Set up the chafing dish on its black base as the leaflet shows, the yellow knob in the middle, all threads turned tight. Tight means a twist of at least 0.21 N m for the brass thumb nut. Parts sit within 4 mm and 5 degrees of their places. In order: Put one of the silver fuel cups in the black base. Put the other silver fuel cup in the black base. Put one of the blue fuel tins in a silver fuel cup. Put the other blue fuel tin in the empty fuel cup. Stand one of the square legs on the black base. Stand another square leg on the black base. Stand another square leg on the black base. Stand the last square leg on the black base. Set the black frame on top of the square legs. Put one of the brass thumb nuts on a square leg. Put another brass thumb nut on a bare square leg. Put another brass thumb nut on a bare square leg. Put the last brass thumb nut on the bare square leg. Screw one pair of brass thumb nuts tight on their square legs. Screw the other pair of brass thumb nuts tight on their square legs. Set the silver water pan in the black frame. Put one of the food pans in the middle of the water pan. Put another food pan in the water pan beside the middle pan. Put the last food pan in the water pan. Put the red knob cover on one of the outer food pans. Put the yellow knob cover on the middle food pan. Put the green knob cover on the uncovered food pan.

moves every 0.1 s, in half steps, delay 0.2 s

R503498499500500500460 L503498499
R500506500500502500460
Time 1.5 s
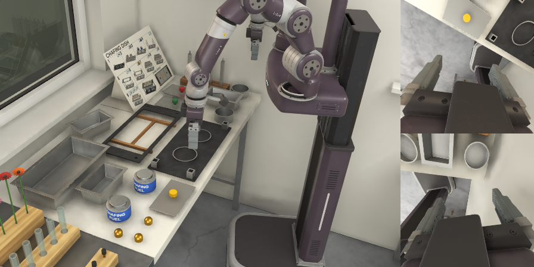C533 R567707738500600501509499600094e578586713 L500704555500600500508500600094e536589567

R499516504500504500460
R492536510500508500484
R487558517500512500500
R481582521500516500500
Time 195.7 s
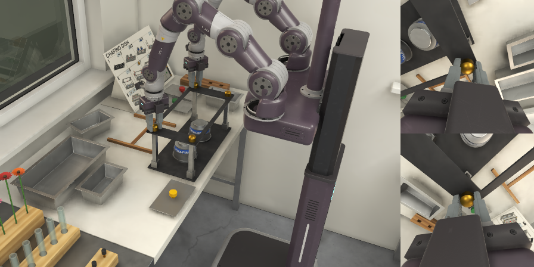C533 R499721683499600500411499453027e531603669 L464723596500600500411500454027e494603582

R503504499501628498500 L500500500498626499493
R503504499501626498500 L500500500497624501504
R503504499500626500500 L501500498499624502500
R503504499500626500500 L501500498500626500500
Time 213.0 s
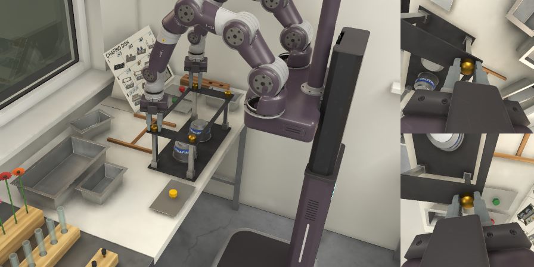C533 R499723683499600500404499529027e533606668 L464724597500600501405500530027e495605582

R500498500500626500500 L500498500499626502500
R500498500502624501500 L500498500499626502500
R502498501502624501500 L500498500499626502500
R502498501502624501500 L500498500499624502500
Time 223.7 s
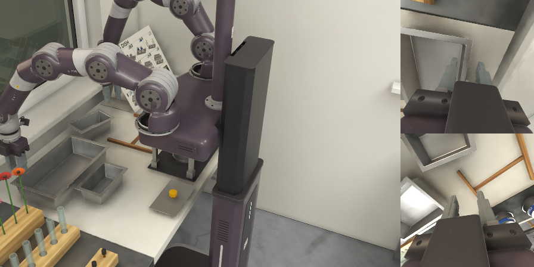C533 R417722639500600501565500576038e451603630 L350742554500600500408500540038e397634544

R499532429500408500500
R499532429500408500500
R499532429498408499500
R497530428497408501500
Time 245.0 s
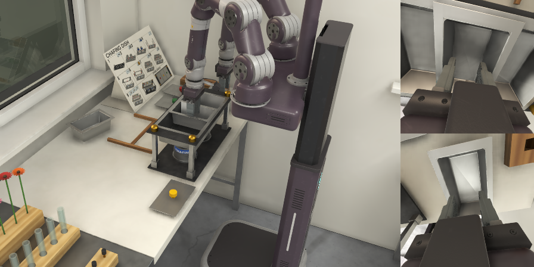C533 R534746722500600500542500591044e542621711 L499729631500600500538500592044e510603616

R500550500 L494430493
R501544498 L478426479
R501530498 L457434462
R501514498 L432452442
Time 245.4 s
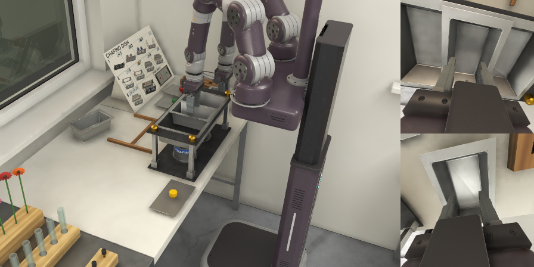C533 R534755723500600500542500591044e540630713 L498717631500600500538500592044e513593609

L414468429
L407488419
L406500421
L416508427
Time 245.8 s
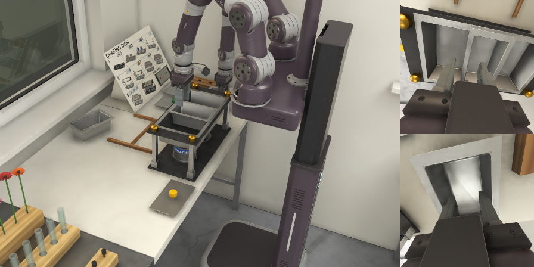C533 R534759723500600500542500591044e540632714 L483708620501600501538499592044e506589598

L431510439
L450508457499502502500
L469506473
L487502484
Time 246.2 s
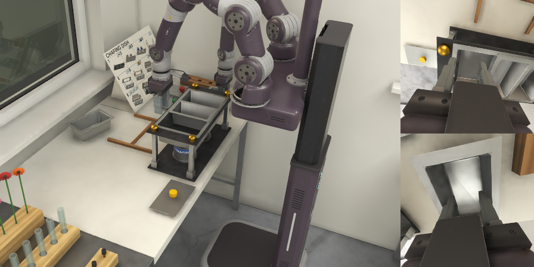C533 R534758723500600500542500591044e540632714 L467710607501600501538499592044e497592591

hold
hold
hold
hold
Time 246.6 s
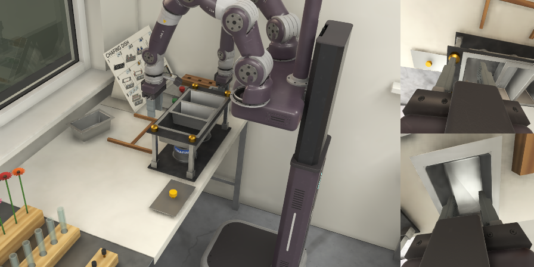C533 R534758723500600500542500591044e540632714 L464711604501600500539499592044e496593590

R501498498500500500514
hold
hold
hold
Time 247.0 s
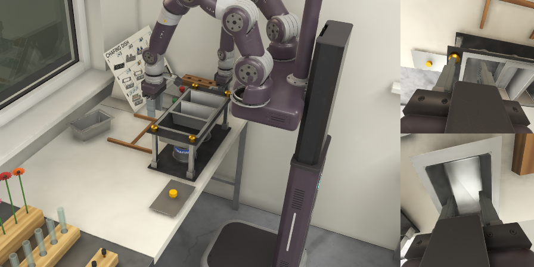C533 R534758723500600500542500591057e540632714 L464711604500600500539500592044e496593590

R501498498500500500504
R501488498
R501474498e508478490
R501450498
R501428496
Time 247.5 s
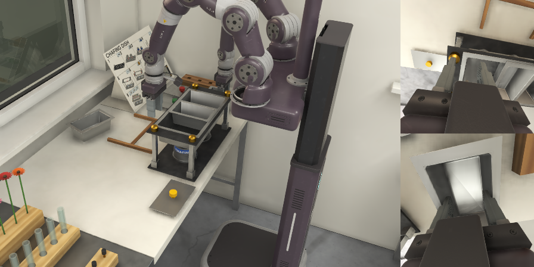C533 R534758723500600500542500591058e540632713 L464711604500600500539500592044e496593590

R499402491
R497386486 L501500498
R493378474
R489380462
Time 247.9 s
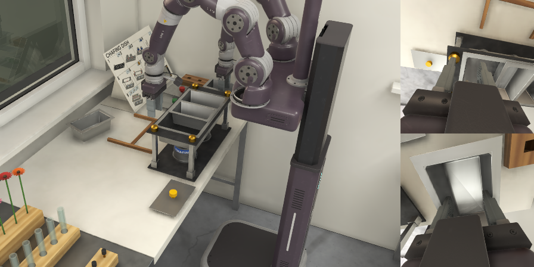C533 R534744723500600500542500591058e543619709 L464711604500600500539500592044e496593590

R482386446
R477394431500498500500
R472406417
R470420405
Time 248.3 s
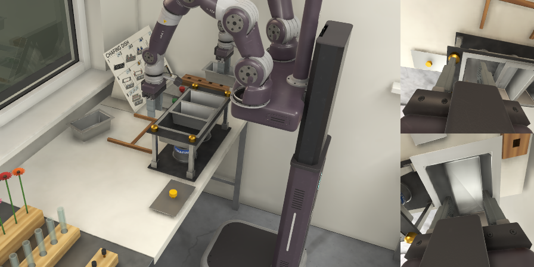C533 R531720715500600501542499591058e547597696 L464711604500600500539500592044e496593590

R465438395498498499500
R461452389
R459470384
R459484382497498501500
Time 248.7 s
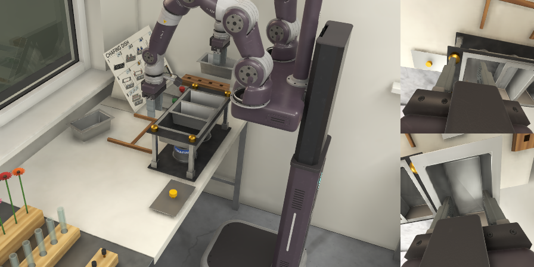C533 R523702694500600501541499591058e550582674 L464711604500600500539500592044e496593590

R460502380
R462514385497498501500
R468526404
R477534427
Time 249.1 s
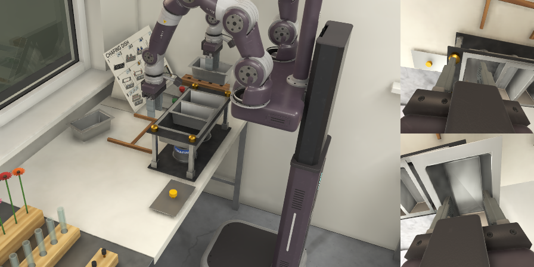C533 R514700670500600501540499592058e545582662 L463711604500600500539500592044e496593590

R487532456
R495524479
R500512494
R501504496500498500500
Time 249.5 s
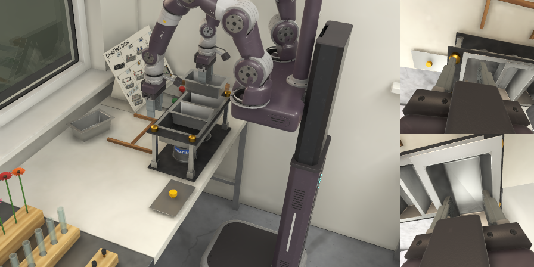C533 R509707657500600501540499592058e539587657 L463711604500600500539500592044e496593590

hold
R503498499
hold
hold
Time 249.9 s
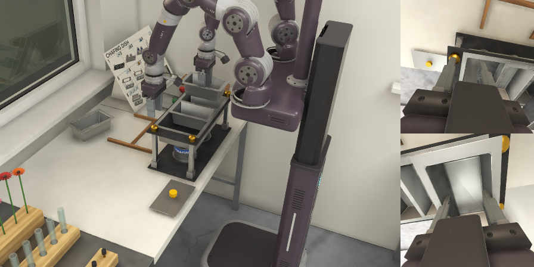C533 R509708657500600501539499592058e538588656 L463711604500600500539500592044e496593590

R502506501
R501518503
R501532503
R499544502
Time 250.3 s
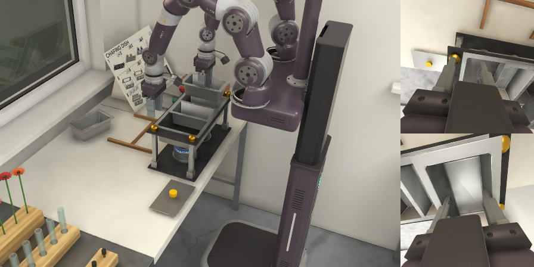C533 R509710657500600501539499592058e537589656 L463711604500600500539500592044e496593590

R500550500
R502552501
R503548499
R503540499
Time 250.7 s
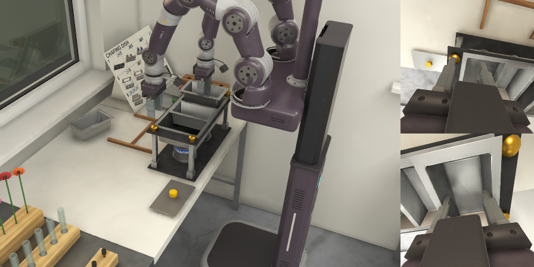C533 R508719657500600501539499592058e531595657 L463711604500600500539500592044e496593590

R503528499
R504516500
R502506501
hold
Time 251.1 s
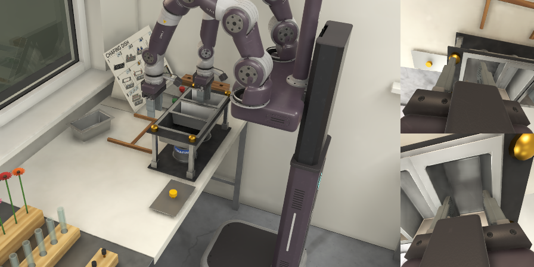C533 R508728657500600501539499592058e526603657 L463711604500600500539500592044e496593590

hold
hold
hold
R503498499500500500490
R503498499500500500490
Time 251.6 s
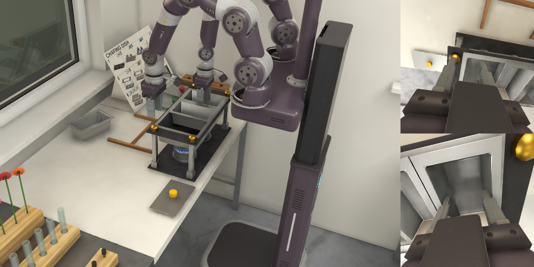C533 R508728657500600500539500592058e525603657 L463711604500600500539500592044e496593590

R502498501500500500496
R502498501
hold
hold
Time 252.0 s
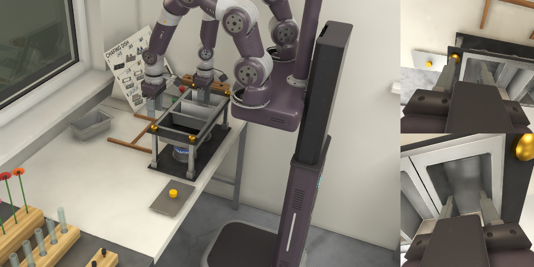C533 R508728657500600500539500592044e525603657 L463711604500600500539499592044e496593590

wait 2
R502488501 L493496495500492500500
R502476501 L482494491500482500500
R502454501 L460506482499466502500
R503438503500500500503 L437522474499450502500
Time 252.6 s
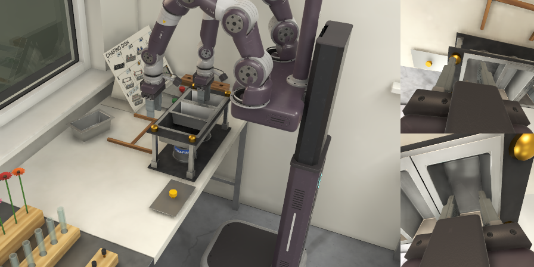C533 R508727657500600500539500592044e526602657 L462711604501600500536499593044e496593590

R502432516500496500500 L419542465500434500500
R502436535500492500500 L406554460500424500500
R503456555500490500500 L402564460499422502500
R504476562500488500500 L404570461499422504500
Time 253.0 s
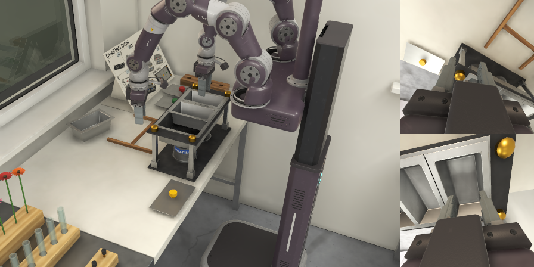C533 R509714659500600500537500593047e533593658 L448717598501600500498500600044e488600587

R503490553500490500500 L408574461499426504500
R504496536500494500500 L412576462499430504500
R504500517 L427576468501440503500
L447570476501454503500
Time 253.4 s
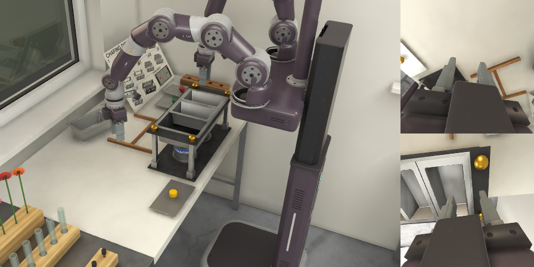C533 R509710670499600500531501595047e537589664 L428732591501600500447501585044e474619583

L470554484499474504500
L486534492499488504500
L496516499
hold
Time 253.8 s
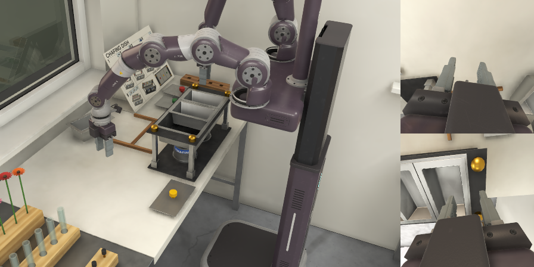C533 R509710671499600500530500595047e538589666 L418746586501600500425501566044e467639580

hold
hold
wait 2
L501496503
hold
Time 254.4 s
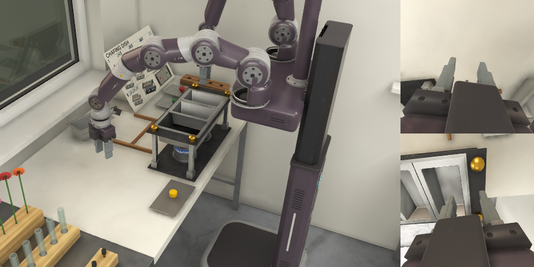C533 R509710671499600500530500595047e538589666 L418747586500600500425500566044e467640580

hold
L504498501
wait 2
B504496500
B512488500
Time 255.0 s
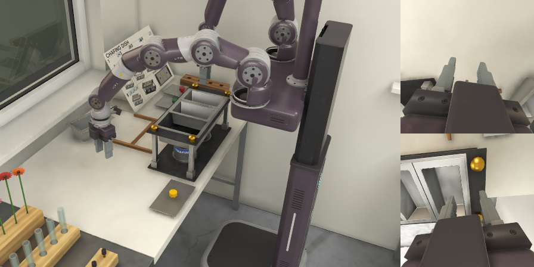C533 R509710671499600500530500595047e538589666 L418746587500600500425500566044e467640580

R500500504 B521478500
B530470500
B537463500
B542458500
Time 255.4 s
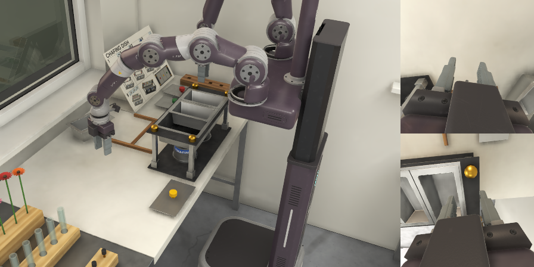C533 R505710681499600500530500595047e533589676 L414746596500600500425500566044e464640591

B545455500
B547453500
B547452500
B546454500
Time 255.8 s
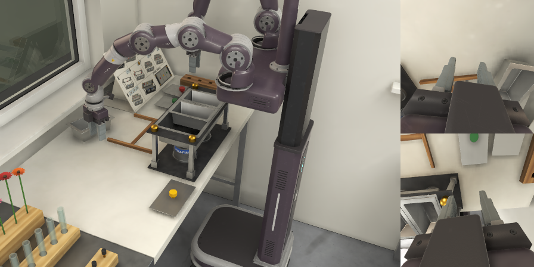C533 R495710706499600500530500595047e524589700 L404747621500600500425500566044e454640615

B543457500
B537462500
B530469500
B523477500
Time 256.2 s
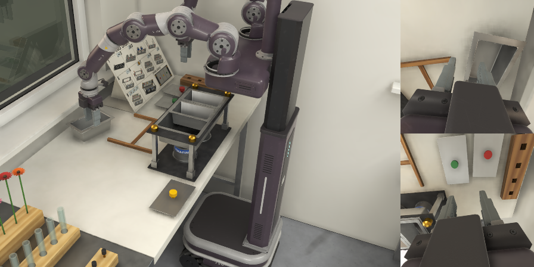C533 R487710728499600500530501595047e516589718 L395747643500600499425500566044e446640633

B515486500
hold
hold
hold
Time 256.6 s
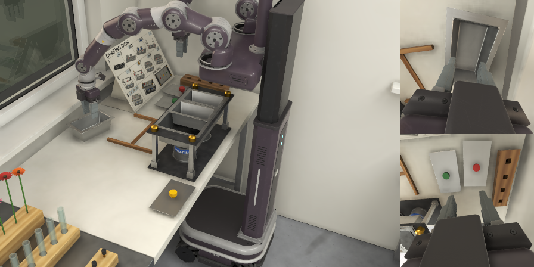C533 R482710739499600500530501595047e511589732 L391746654500600499425500566044e441640647

hold
hold
hold
hold
